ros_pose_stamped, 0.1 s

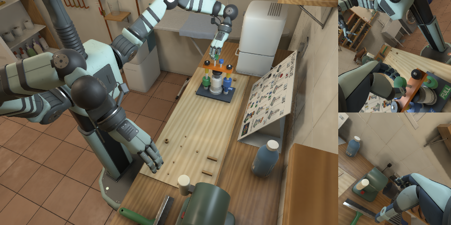R 538 -187 418, 0 0 -100, 100 0 0, 81, tips 13 -10 103, 18 89 104, 3 90 105, -11 90 102. L 400 492 253, 0 0 -100, 2 100 0, 25, tips 13 -18 104, 20 -55 105, 6 -56 106, -8 -36 47. Base. Camera 786 -354 883, -44 50 -75, 81 57 -9
right_pose: {position: {x: 0.5376, y: -0.1874, z: 0.4178}, orientation: {x: -0.707, y: -0.707, z: 0.001, w: 0.000}}
right_gripper: {position: 0.0806}
right_thumb: {thumb_x: 0.0125, thumb_y: -0.0103, thumb_z: 0.1033}
right_index: {index_x: 0.0177, index_y: 0.0890, index_z: 0.1043}
right_middle: {middle_x: 0.0033, middle_y: 0.0896, middle_z: 0.1053}
right_ring: {ring_x: -0.0106, ring_y: 0.0899, ring_z: 0.1022}
left_pose: {position: {x: 0.4004, y: 0.4920, z: 0.2533}, orientation: {x: 0.008, y: 1.000, z: -0.001, w: 0.002}}
left_gripper: {position: 0.0250}
left_thumb: {thumb_x: 0.0129, thumb_y: -0.0180, thumb_z: 0.1044}
left_index: {index_x: 0.0197, index_y: -0.0553, index_z: 0.1050}
left_middle: {middle_x: 0.0056, middle_y: -0.0559, middle_z: 0.1057}
left_ring: {ring_x: -0.0082, ring_y: -0.0360, ring_z: 0.0466}
base: {forward: 0.0000, left: 0.0000, turn_left: 0.000}

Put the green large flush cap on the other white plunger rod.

right_pose: {position: {x: 0.5374, y: -0.1874, z: 0.4179}, orientation: {x: -0.707, y: -0.707, z: 0.000, w: 0.001}}
left_pose: {position: {x: 0.4000, y: 0.4910, z: 0.2473}, orientation: {x: 0.008, y: 1.000, z: -0.001, w: 0.004}}
left_gripper: {position: 0.0102}
left_thumb: {thumb_x: 0.0146, thumb_y: -0.0364, thumb_z: 0.0998}
left_index: {index_x: 0.0191, index_y: -0.0468, index_z: 0.1033}
left_middle: {middle_x: 0.0052, middle_y: -0.0466, middle_z: 0.1024}
left_ring: {ring_x: -0.0082, ring_y: -0.0361, ring_z: 0.0465}
